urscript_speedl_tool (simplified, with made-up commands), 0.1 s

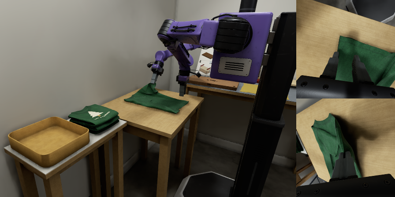R 47 335 1261, -27 84 -47, 42 54 73, 3. L 236 366 1125, 1 100 1, -42 1 -91, 34. Base. Camera 1149, 1 34 94, 100 -4 0

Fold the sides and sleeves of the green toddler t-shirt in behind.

right: speedl(in_tool([0.000, 0.000, 0.000, 0.00, 0.00, 0.00]), a=5)
right: rq_move(242)
left: speedl(in_tool([0.029, -0.031, 0.035, 0.01, -0.04, 0.16]), a=5)
left: rq_move(162)
set_base([0.000, 0.000, 0.00])
